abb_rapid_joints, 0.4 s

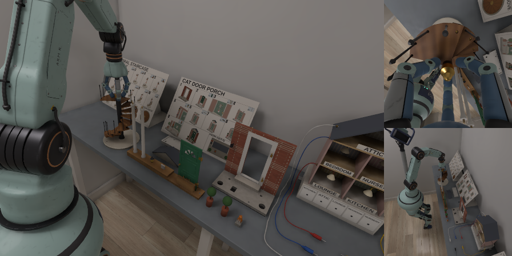R joints -33 15 104 -6 55 98, 383 245 1029, 0 0 -100, 47 -88 0, 32, tips 0 -24 147, 21 12 147, -21 12 147. Torso joints 270. Base. Camera -146 -475 1418, 72 45 -52, 58 -81 10
MoveAbsJ [-32.8,14.6,103.8,-5.6,54.6,97.8], vmax, fine, tool0;
g_MoveTo 31.9;
Set_thumb [0.0,-23.7,146.5];
Set_index [20.8,12.1,146.6];
Set_middle [-20.9,11.8,146.7];
Set_torso [270.2];
Set_base [0.0,0.0,0.0];

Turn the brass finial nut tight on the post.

MoveAbsJ [-32.7,14.6,103.8,-5.4,54.5,51.8], vmax, fine, tool0;
Set_thumb [0.0,-24.5,146.6];
Set_index [21.1,12.4,146.6];
Set_middle [-20.6,11.5,146.5];
